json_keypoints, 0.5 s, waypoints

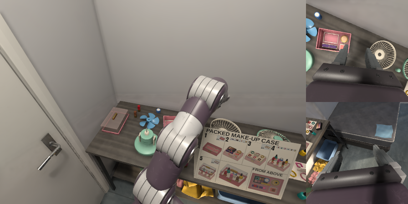R 212 -428 260, 71 -27 -65, -35 -94 0, 94. L 560 424 238, 28 43 -86, 83 -56 -1, 52. Base. Head 59 41. Camera -14 68 811, 39 65 -65, 86 -52 0
{"right": {"points": [126.6, -396.3, 338.0, 232.3, -375.1, 260.3, 192.2, -481.8, 260.4]}, "left": {"points": [526.4, 372.5, 340.7, 589.8, 404.0, 237.3, 530.1, 443.9, 237.8]}, "base": [0.0, 0.0, 0.000], "head": [1.030, 0.715]}

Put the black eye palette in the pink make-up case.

{"right": {"points": [124.8, -392.0, 339.9, 230.6, -371.1, 262.3, 190.5, -477.8, 262.7]}, "left": {"points": [524.6, 376.5, 339.6, 588.1, 408.7, 236.6, 528.0, 447.9, 236.7]}, "base": [15.7, -49.1, -0.001]}
